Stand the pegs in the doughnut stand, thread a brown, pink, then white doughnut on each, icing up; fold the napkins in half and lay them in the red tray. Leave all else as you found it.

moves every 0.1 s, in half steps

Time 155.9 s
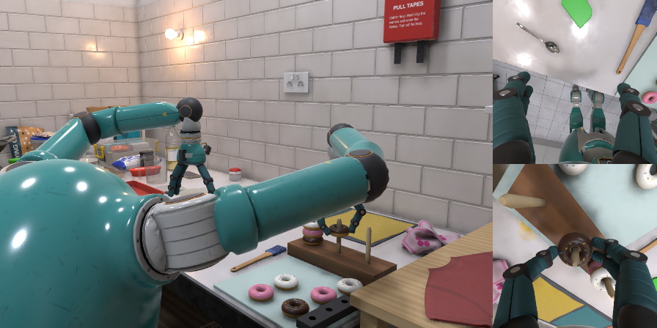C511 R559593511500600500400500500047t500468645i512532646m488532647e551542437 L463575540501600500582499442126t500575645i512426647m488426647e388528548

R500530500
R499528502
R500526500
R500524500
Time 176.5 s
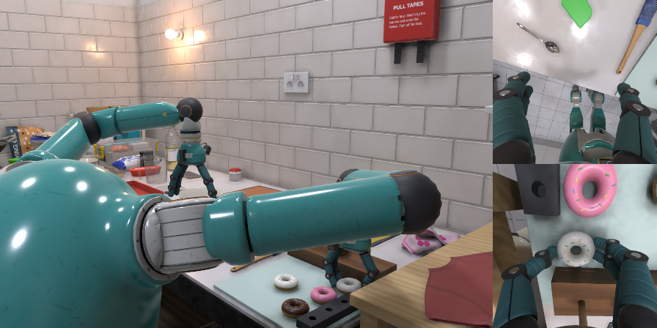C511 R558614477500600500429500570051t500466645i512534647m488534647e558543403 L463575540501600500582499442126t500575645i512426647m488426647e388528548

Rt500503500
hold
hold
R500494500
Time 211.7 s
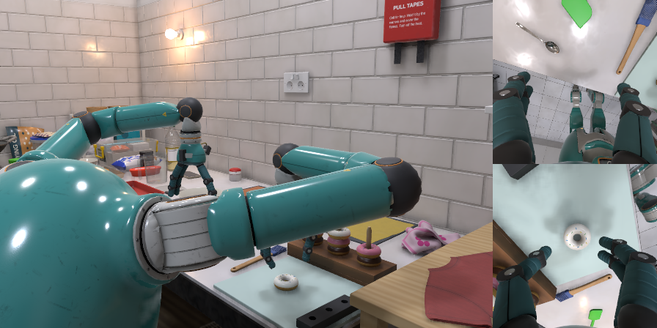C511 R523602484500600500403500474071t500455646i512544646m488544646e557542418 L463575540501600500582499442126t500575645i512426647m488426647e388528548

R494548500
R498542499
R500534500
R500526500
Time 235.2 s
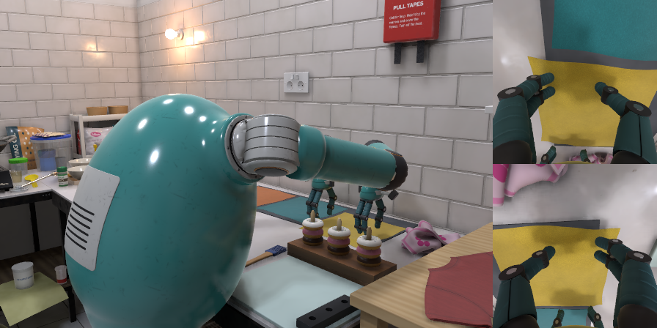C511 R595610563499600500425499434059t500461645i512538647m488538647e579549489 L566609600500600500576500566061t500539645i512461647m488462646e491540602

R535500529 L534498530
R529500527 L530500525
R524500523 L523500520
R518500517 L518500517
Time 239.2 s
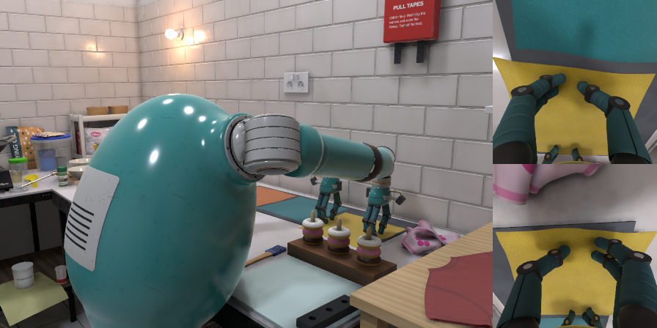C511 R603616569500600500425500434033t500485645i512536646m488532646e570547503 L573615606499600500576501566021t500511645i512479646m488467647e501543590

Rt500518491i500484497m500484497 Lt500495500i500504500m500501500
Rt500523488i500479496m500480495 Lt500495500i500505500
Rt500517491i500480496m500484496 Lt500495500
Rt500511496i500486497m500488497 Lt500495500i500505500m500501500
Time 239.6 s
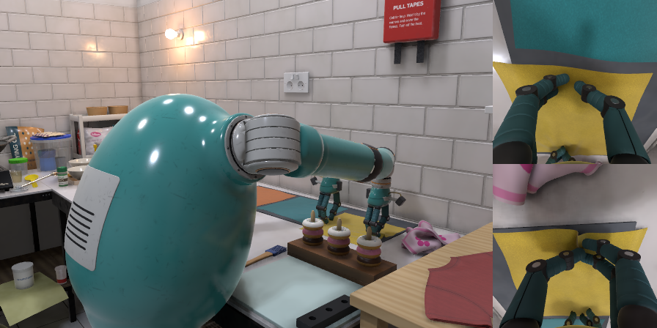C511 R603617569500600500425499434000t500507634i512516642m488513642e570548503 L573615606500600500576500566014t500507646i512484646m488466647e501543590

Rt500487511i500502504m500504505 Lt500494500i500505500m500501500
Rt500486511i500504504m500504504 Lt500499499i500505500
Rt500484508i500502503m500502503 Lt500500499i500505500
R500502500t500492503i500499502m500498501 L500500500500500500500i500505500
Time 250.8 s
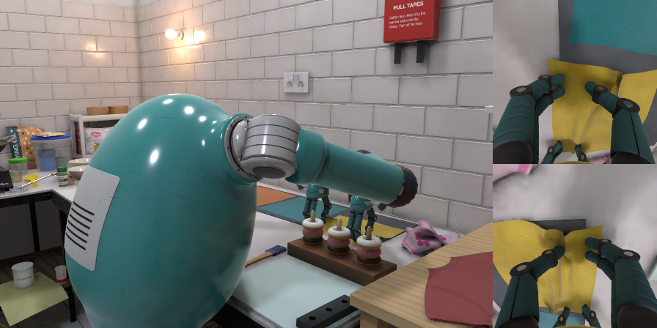C511 R588616558508599507425511435030t500476646i512523646m488523646e581556479 L561614593507600505575492565029t500524645i512477646m488478646e485542606

R499508502 L500510500
R500510500501500498500 L500512500
L499512502m500499501
L499512502503500499500m500498501
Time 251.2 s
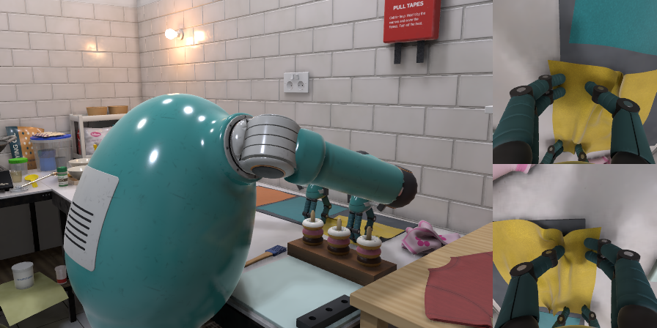C511 R588616558510599508425512435029t500476646i512521645m488523646e581557479 L561614592507600505575492565029t500524645i512478646m488478646e485542606

Ri500502502 Li500498501
Ri500503502
Li500498502m500497502
R502508501i500504502 L499512502500500500500
R499508497i500504503 L496512499i500497502
R494508494 L491512495m500496502
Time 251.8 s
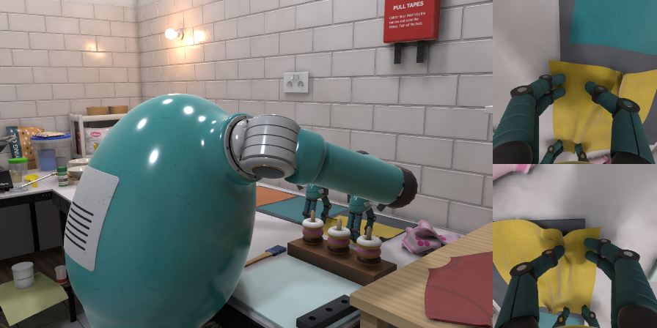C511 R588616558510599508425512435029t500476646i512521646m488523646e581557479 L560614592507600505575491565028t500524645i512479646m488479646e485542607

R491508490i500505503 L488512492
R485508489i500506502 L483512488i500494502m500494502
R480508483 L476512483i500492502m500492502
R479508480i500508503 L474510483i500495501m500490503
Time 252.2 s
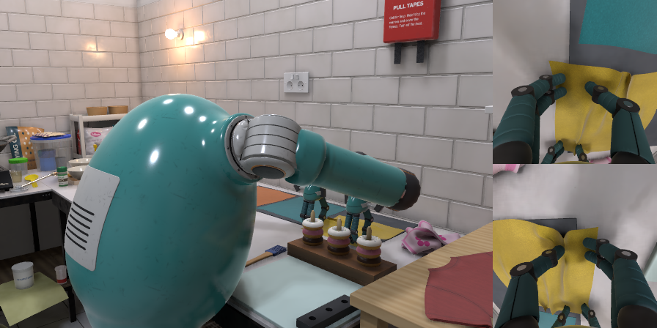C511 R585616556510599508425513435028t500476646i512520646m488523646e582558477 L558615590507600505575491565028t500524645i512478647m488479647e483542608

R479508480i500508502e506500483 L476506483i500497500m500495501
R479508482i500509502 L478508484
R479508482i500510502m500501501 L478508484m500496501
R479508480 L476506483i500498501m500495501
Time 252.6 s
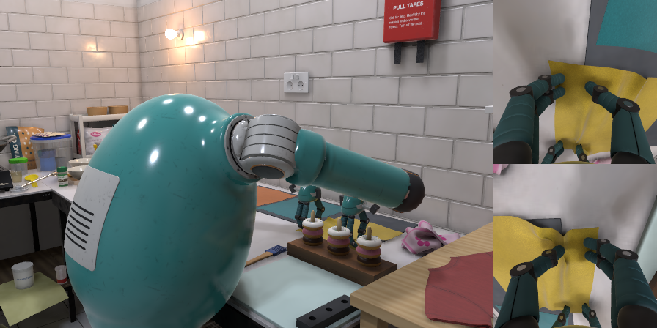C511 R580616553510599508425513435029t500476646i512521646m488523646e583558473 L553615586508600505575491565029t500524645i512477646m488478646e480542610

R479508480i500509502 L476506483
R480508483i500509502 L478508484
R482510483 L481508487
R486510487 L482508490
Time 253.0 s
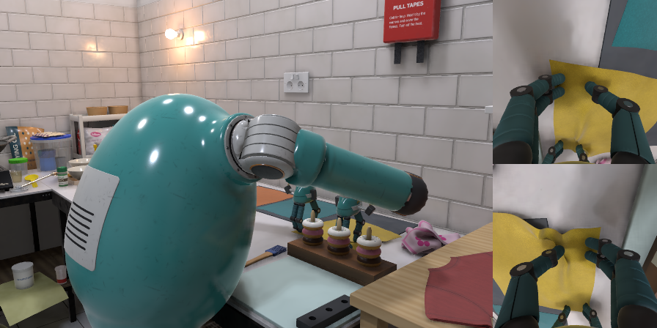C511 R576616549510599509425513435030t500476646i512523646m488523647e584559471 L549615583508600505575491565030t500524645i512478646m488477646e478542611

R487510487 L486508491
L489508494i500497501
R497510495m500502500
hold
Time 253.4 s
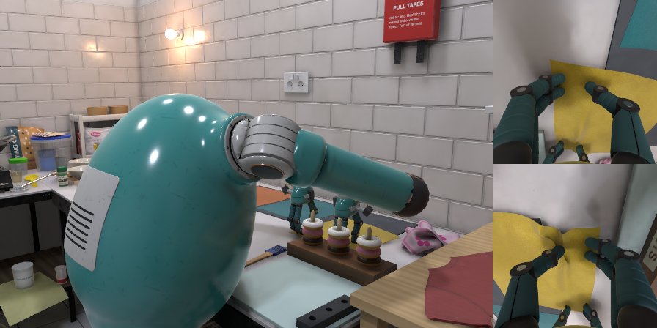C511 R575616548510599508425513435030t500476646i512523646m488522647e584559470 L547615582508600505575491565030t500524645i512478646m488477646e477542612

hold
R499502497
R499496497499500502500 Lm500496502
R500488500499500502500 Li500496501
R502482501i500503501m500499500
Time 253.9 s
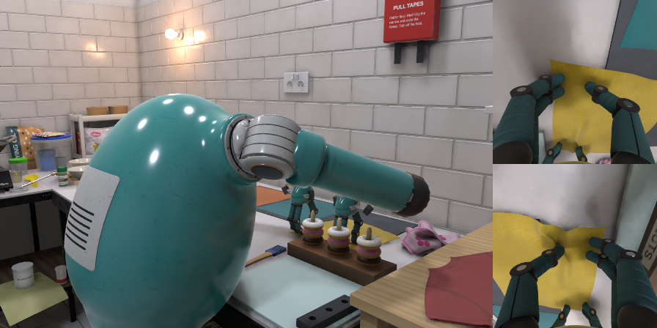C511 R574615548509599508425512435034t500476646i512530648m488524647e584559470 L547615582507600505575491565030t500524645i512477647m488477647e477542612

R501480503499500502500i500496499
R500484500i500493499
R500492500i500494498
Ri500496499
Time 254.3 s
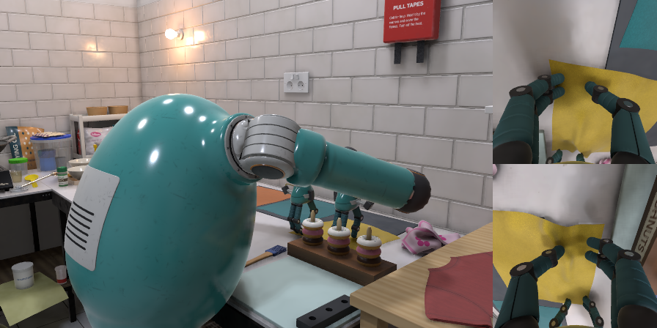C511 R575612548508599508425511435031t500476646i512525647m488523647e585557470 L547615582507600505575491565030t500524645i512476647m488477647e477542612

hold
hold
R505500504497500501500t500492500i500508500m500508500 Li500498501m500496501
R508498507497500503500t500483500i500517500m500517500
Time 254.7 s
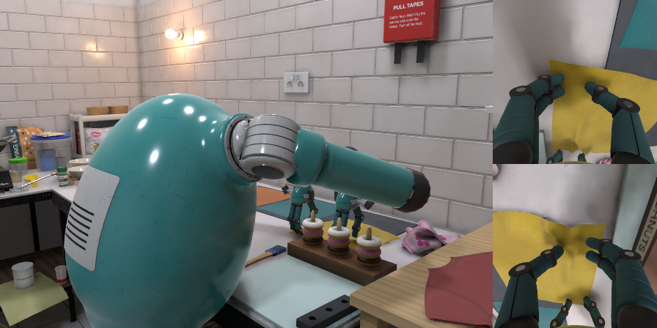C511 R575611548507600506425510435038t500472646i512527647m488527647e585557471 L547615582507600505575491565030t500524645i512476647m488477647e477542612

R509496510497500503500t500477500i500524500m500524500
R509498510497500503500t500480500i500520500m500521500
R510498508497500503500
R510500508 Li500498501
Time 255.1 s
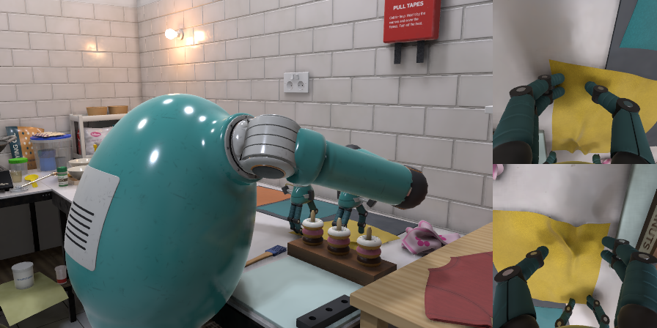C511 R577611550505600504425506435082t500450646i512549647m488549647e584556473 L547615582507600505575491565030t500524645i512477647m488477647e477542612

R512502508499500504500
R510502508499500504500
R510504508497500503500
R508506507 Li500499501
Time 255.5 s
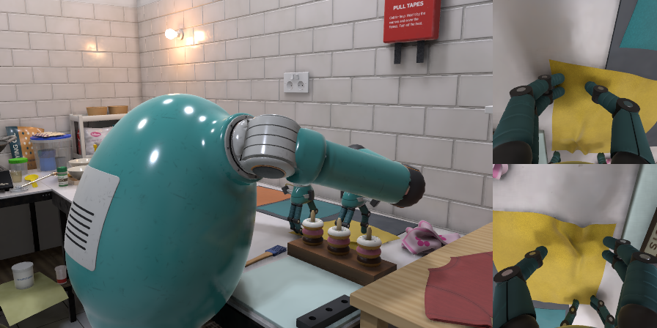C511 R579611551503600503425504435084t500449646i512550647m488550647e584555475 L547615582507600505575491565030t500524645i512477647m488477647e477542612

R508506507497500501500
R506506506499500502500
R505504504499500502500
hold
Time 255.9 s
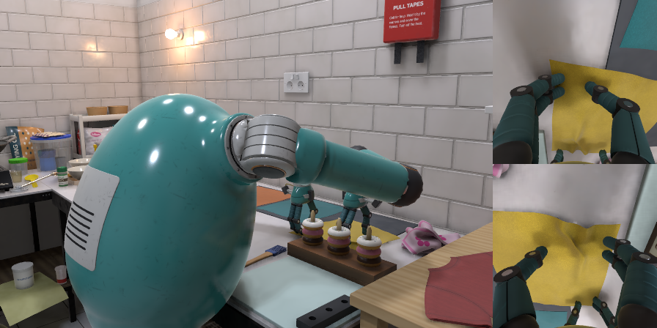C511 R580612552501600501425502434084t500449646i512550647m488550647e583555477 L547615582507600505575491565030t500524645i512477647m488477647e477542612

Li500498500
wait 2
R500508500
R498514499 Li500499501
R498516499
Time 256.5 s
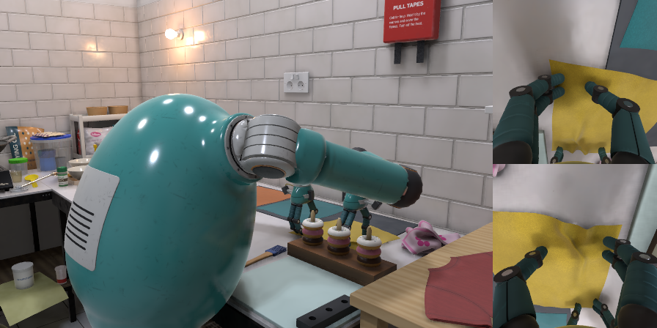C511 R580614552501600502425502434084t500449646i512550647m488550647e583556476 L547615582507600505575491565030t500524645i512477646m488477646e477542612

R500516500
R500516500
R498516499
R500512500
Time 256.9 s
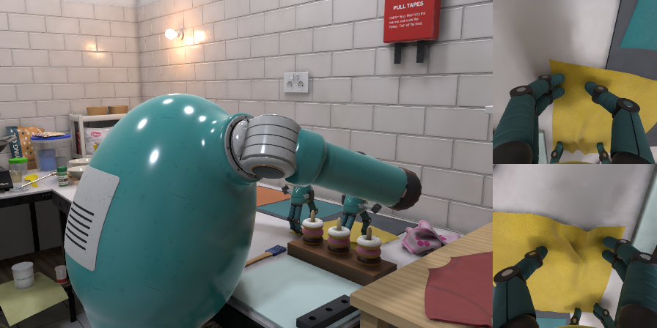C511 R580617552501600502425502434084t500449646i512550647m488550647e582557476 L547615582507600505575491565030t500524645i512477647m488477647e477542612

R500510500i500501500
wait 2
R501510503t500491500i500510500m500509500
R505510504t500480499i500520499m500519499
R506510506t500479498i500521499m500520499
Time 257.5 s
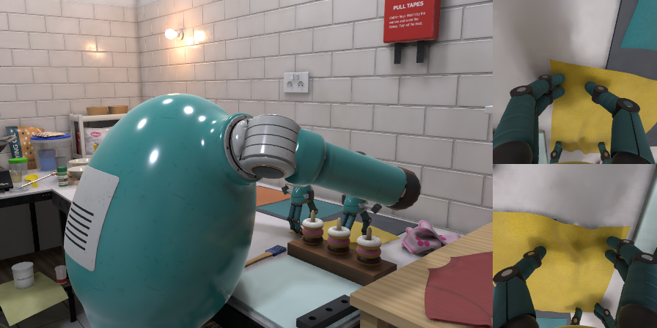C511 R580617552501600502425502434098t500444646i512559647m488559647e582557477 L547615582507600505575491565030t500524645i512477647m488477647e477542611

R508510507t500481497i500516498m500515498
R511510506t500485495i500509498m500503499
R509508505t500492497i500504499m500498500
R509506505t500496499i500501500m500495501
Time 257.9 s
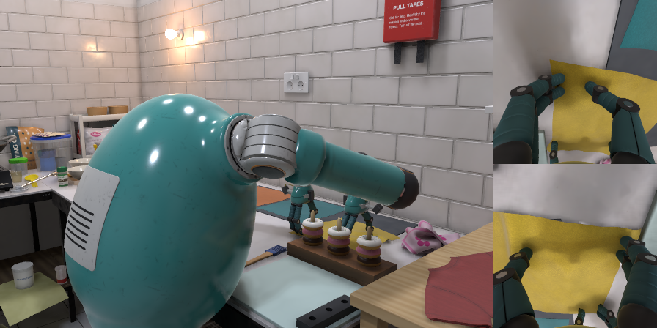C511 R582617554501600501425502434126t500425643i512575645m488572645e582557478 L547615582507600505575491565030t500524645i512477647m488477646e477542612

R508504507t500500501i500497501m500494502
R505504504500500500500t500511504i500494503
Rt500520505i500487505m500488504 Li500498500m500497501
Rt500529505i500480505m500482504
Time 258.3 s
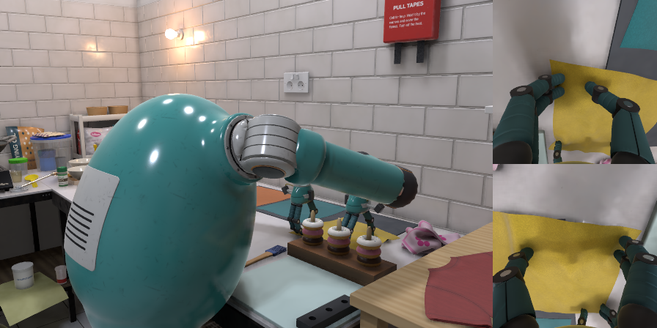C511 R583617555501600501424501435123t500429645i512571646m488567647e581557479 L547615582507600505575491565030t500524645i512477647m488477647e477542612

Rt500535503i500475505m500477504
Li500498501m500497502
Rt500518501i500488502m500491501
Rt500505500i500497500m500501499
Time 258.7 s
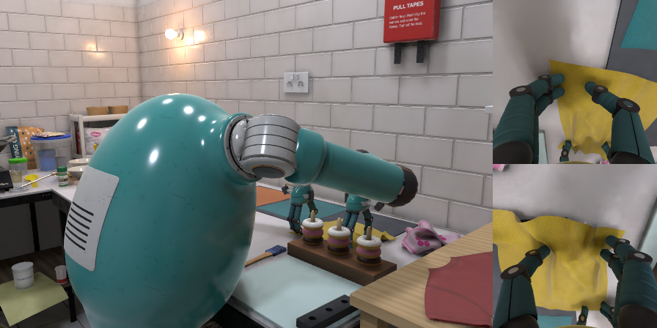C511 R583616555501600502424502435080t500453648i512554650m488547650e582556479 L547615582507600505575491565030t500524645i512477646m488477647e477542612

Rt500499499i500501499m500506498
Rt500497498i500502498m500506498
Rt500500498i500499498m500501498
R501514498t500501499i500498499m500498499
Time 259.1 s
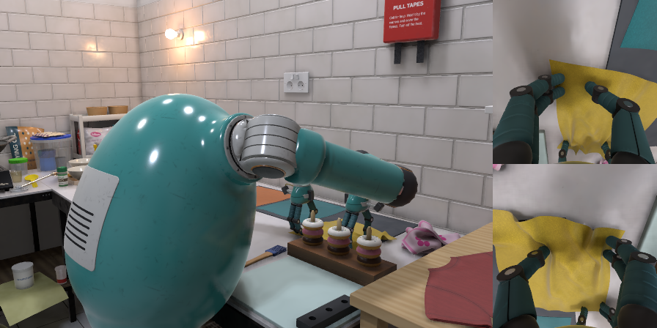C511 R583616555501600501425502434083t500452646i512554648m488552648e581556479 L547615582507600505575491565030t500524645i512477647m488477647e477542612

Ri500498499m500498499
R501508498m500499499
R501502498t500499500m500500499
R501496498
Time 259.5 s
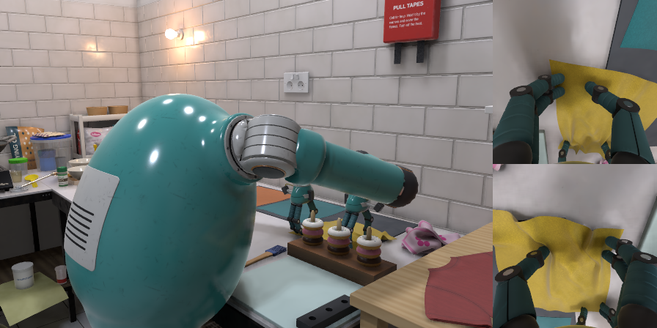C511 R583616555501600502424502434082t500452646i512553647m488550647e582557479 L547615582507600505575491565030t500524645i512477647m488477647e477542612

R501486498 L499508502m500496501
R502478501499500502500
R502476501t500499500i500501500m500501500 Lm500497501
R500476500t500488500i500506500m500509500
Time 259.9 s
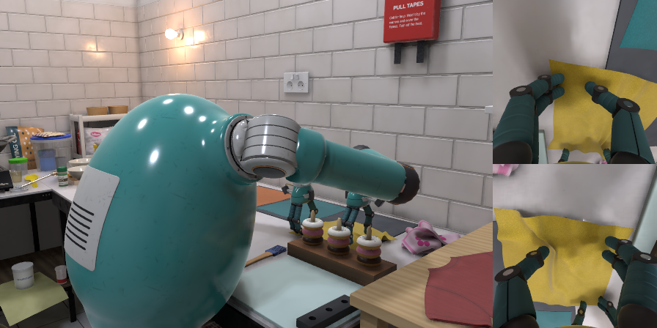C511 R583612554500600501424501435083t500451646i512553647m488551647e582555479 L547615582507600505575491565030t500524645i512476647m488476647e477542612

R500478500t500484500i500513500m500516500 Li500499500
R500482500
R500486500497500501500t500491499i500507499
hold
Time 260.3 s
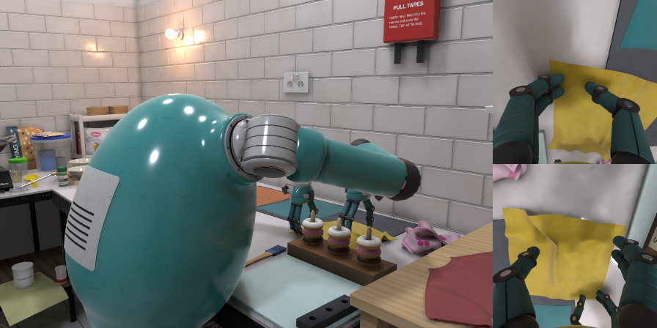C511 R583608554500600500424500434113t500435646i512565647m488566647e583553479 L547615582507600505575491565030t500524645i512476647m488477647e477542612

Li500500501
R502502501i500501500
Rt500499500
Lm500498500
hold
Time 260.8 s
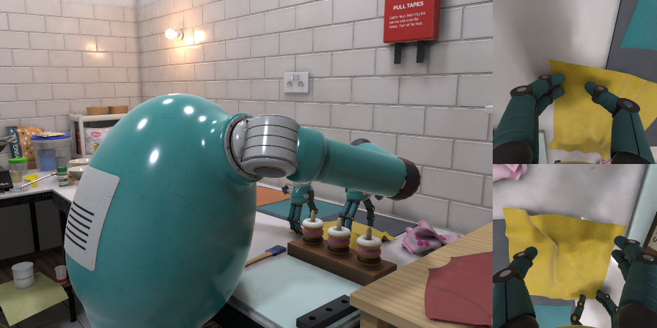C511 R583608554500600500424500435116t500433645i512566647m488566647e583552480 L547615582507600505575491565030t500524645i512477647m488477647e477542612

Li500499500
hold
R504502501 Lm500498501
R512502502
R520502503499500502500
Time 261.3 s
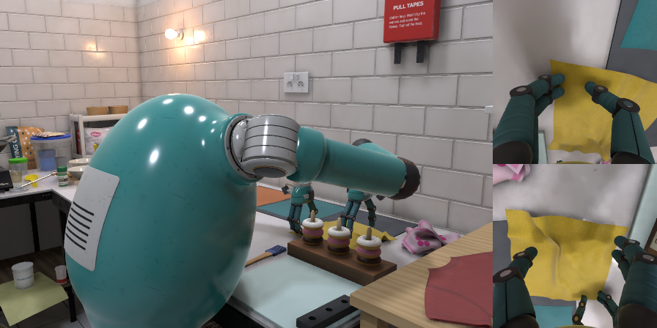C511 R584608555500600500425500434116t500433645i512566647m488566647e583552480 L547615582507600505575491565030t500524645i512477646m488477646e477542612

R528502505499500504500
R534502505497500503500
R536502506497500503500
R532504505497500503500 Lm500499501
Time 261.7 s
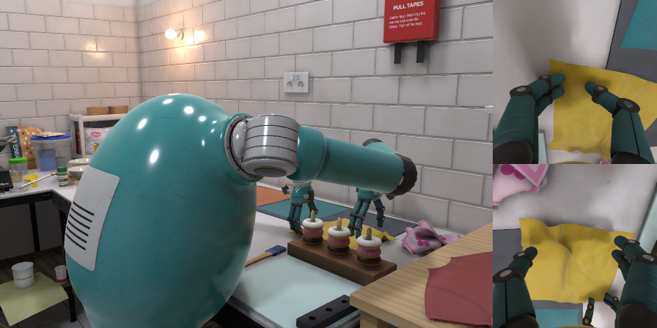C511 R591608556497600498424496435116t500433645i512566647m488566647e582551483 L547615582507600505575491565030t500524645i512477646m488477646e477542612

R528510505
R522516503499500502500
R512522502
R504522501
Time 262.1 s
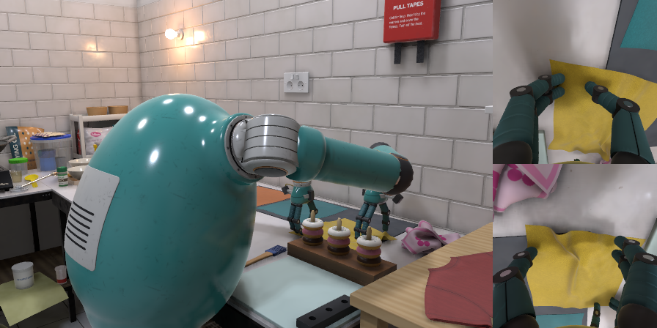C511 R595612556495600497425495435116t500433645i512566647m488566647e581551485 L547615582507600505575491565030t500524645i512477646m488477646e477542612

R502520501
R502512501 Lm500499502
R500506500
Li500498501
Lm500498501
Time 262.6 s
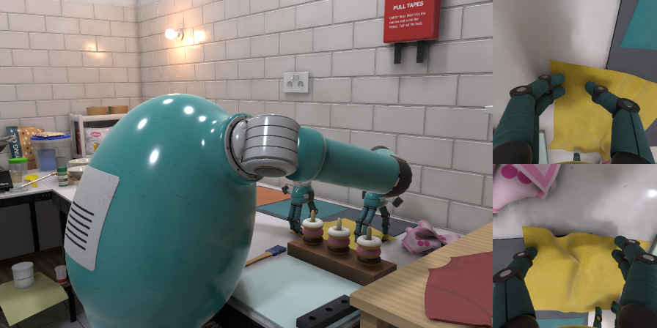C511 R595614556496600497425495435116t500433645i512566647m488566647e580552485 L547615582507600505575491565030t500524645i512477647m488478647e477542612

hold
R500502500
R500506500
R500510500
R499510502 Lm500497501
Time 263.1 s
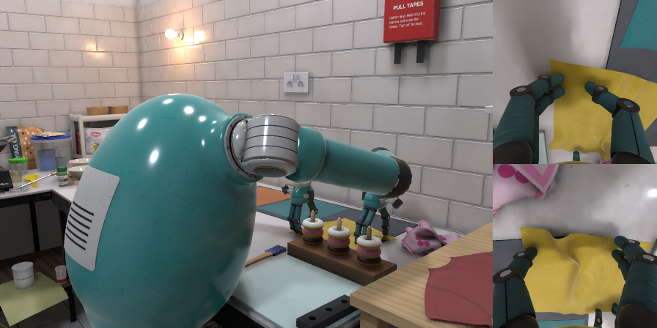C511 R595615556496600497424495435116t500433645i512566647m488566647e580553485 L547615582507600505575491565030t500524645i512477647m488477647e477542612

R501508503
R502508501
hold
R500506500 Li500499500
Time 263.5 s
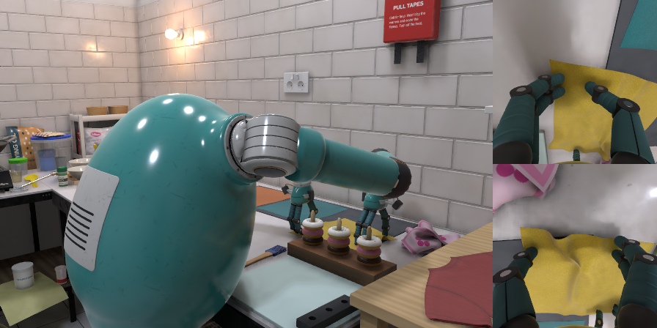C511 R595616556496600498424496435115t500433645i512566647m488566647e580553485 L547615582507600505575491565030t500524645i512477647m488477647e477542612

hold
hold
R503506503t500499500 Lm500497501
R504506506
R507506511 Li500499501
